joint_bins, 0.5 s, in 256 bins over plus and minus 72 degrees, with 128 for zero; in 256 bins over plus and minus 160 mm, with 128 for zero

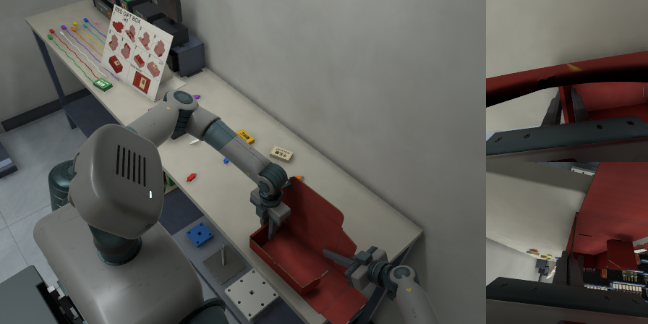R joints 58 43 -85 85 -47 42 -86, 601 -84 896, 0 87 -50, -100 0 0, 3. L joints 76 30 -103 107 -108 74 -99, 528 103 867, 0 -2 -100, -1 -100 2, 22. Torso joints 809. Base. Camera -39 -393 1988, 46 51 -73, 74 -67 1

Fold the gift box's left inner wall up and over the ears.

128 128 128 128 128 128 128 1 129 128 129 129 129 129 128 27 128 128 128 128
